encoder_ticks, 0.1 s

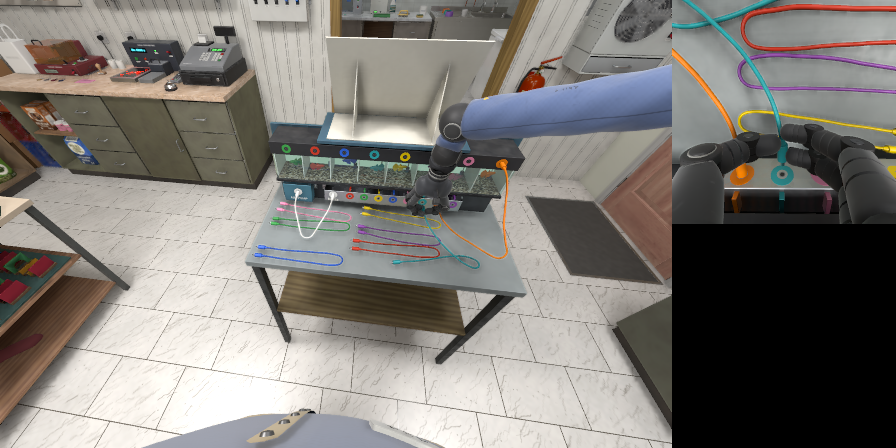R joints 105 34 -123 98 -61 2 67, 829 -221 64, 12 -1 -99, 7 100 0, 2, tips 0 -15 160, 15 5 161, -15 13 161. Torso joints 741. Base. Camera 137 4 706, 68 9 -73, 13 -99 0
3243,2433,646,3164,1351,2074,2809,2,0,-15,160,15,5,161,-15,13,161,741,0,0,2048

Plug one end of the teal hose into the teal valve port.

3242,2430,647,3154,1350,2078,2803,0,0,-5,153,15,-2,156,-15,3,156,741,0,0,2048
